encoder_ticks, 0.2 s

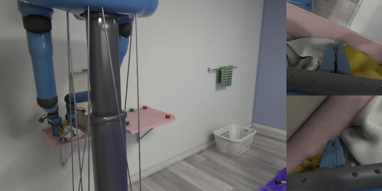R joints -29 15 64 -1 -81 -30, 453 -14 24, -2 -4 -100, -86 50 0, 2. L joints -14 4 77 2 -80 -63, 444 114 21, 1 -4 -100, 98 22 0, 8. Torso joints 824. Base. Camera -955 409 556, 79 -58 -21, -60 -80 -1
1716,2218,2773,2031,1127,1702,2,1884,2098,2922,2071,1136,1327,8,824,0,0,2048

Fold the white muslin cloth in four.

1718,2208,2793,2036,1125,1699,3,1879,2107,2912,2062,1132,1333,15,824,0,0,2048
